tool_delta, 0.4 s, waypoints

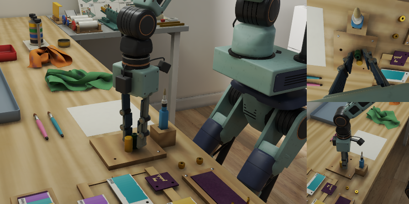R -29 475 892, 0 100 0, 76 0 -65, 34. Camera 520, 1 39 92, 100 -4 0

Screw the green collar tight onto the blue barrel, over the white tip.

R501500500500500500482
